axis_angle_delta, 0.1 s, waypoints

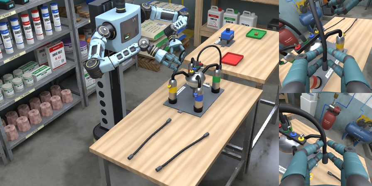R 592 -208 283, 88 16 -45, 35 -86 37, 6, tips 18 -11 131, 19 11 131, -19 12 131, -19 -13 130. L 505 -25 223, 64 -59 -49, -74 -63 -22, 6, tips 18 11 131, 19 -12 131, -19 -13 131, -19 12 130. Base. Camera 1416 -1665 1179, -51 67 -54, 82 58 -5

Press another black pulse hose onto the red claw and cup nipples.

right position: 0.0 -0.1 0.0; rotation: 0.66 0.35 -0.66 0.2; gripper: 0.0; thumb: 0.1 4.2 -3.6; index: 0.0 -5.2 -5.9; middle: 0.0 -5.1 -5.7; ring: 0.0 5.0 -5.5
left position: 0.0 -0.1 0.0; rotation: 0.82 -0.20 -0.53 0.2; gripper: 0.0; thumb: 0.1 -4.1 -3.6; index: 0.0 5.1 -6.0; middle: 0.0 5.1 -5.5; ring: 0.0 -4.9 -5.4
base: -1.4 5.0 0.0
